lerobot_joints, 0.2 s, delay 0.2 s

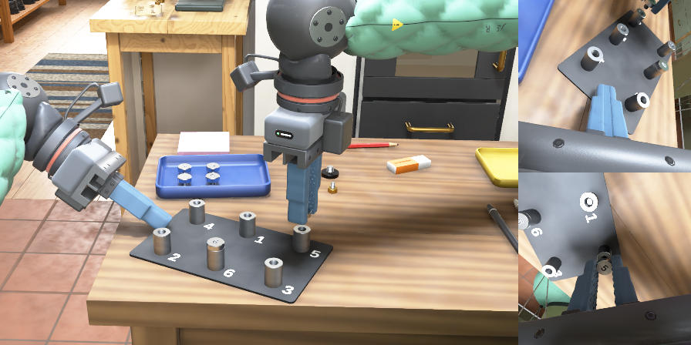R joints 90 55 -89 119 -89 91 -135, 664 -223 876, 0 0 -100, 34 -94 0, 17. L joints 68 10 -63 65 116 -102 -66, 803 -128 838, -66 -48 -58, -71 64 28, 0. Torso joints 521. Camera 234 258 1227, 65 -62 -43, -69 -73 1
{"right_j1.pos": 90.1, "right_j2.pos": 54.5, "right_j3.pos": -88.8, "right_j4.pos": 119.0, "right_j5.pos": -89.4, "right_j6.pos": 91.0, "right_j7.pos": -135.4, "right_grip.pos": 16, "left_j1.pos": 68.3, "left_j2.pos": 10.2, "left_j3.pos": -62.7, "left_j4.pos": 64.9, "left_j5.pos": 115.7, "left_j6.pos": -101.9, "left_j7.pos": -65.6, "left_grip.pos": 0, "t1.pos": 520.6}

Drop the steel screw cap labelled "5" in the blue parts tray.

{"right_j1.pos": 92.6, "right_j2.pos": 52.6, "right_j3.pos": -89.2, "right_j4.pos": 110.6, "right_j5.pos": -87.4, "right_j6.pos": 92.1, "right_j7.pos": -100.4, "right_grip.pos": 0, "left_j1.pos": 68.3, "left_j2.pos": 10.2, "left_j3.pos": -62.9, "left_j4.pos": 65.0, "left_j5.pos": 115.5, "left_j6.pos": -101.9, "left_j7.pos": -65.5, "left_grip.pos": 0, "t1.pos": 518.1}
